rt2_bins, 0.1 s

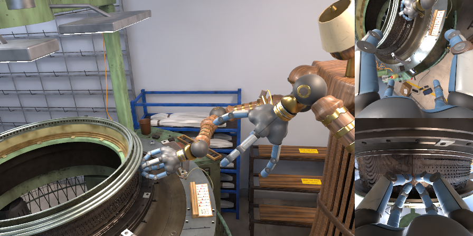R 925 -135 222, 92 -18 -34, 37 65 66, 21, tips 0 -20 179, 19 0 179, 0 21 179, -21 0 179. L 602 257 509, 48 -43 -76, -70 -71 -4, 195, tips 0 110 179, 110 0 179, 0 -110 179, -110 0 179. Camera 906 1032 996, -12 -90 -41, -98 17 -7

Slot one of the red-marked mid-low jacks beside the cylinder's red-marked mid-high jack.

0 120 128 128 127 133 133 229 128 128 128 128 128 128 128 127 128 129 128 128 128 128 128 128 128 128 0 128 128 128 128 128 128 128 128 128 128 128 128
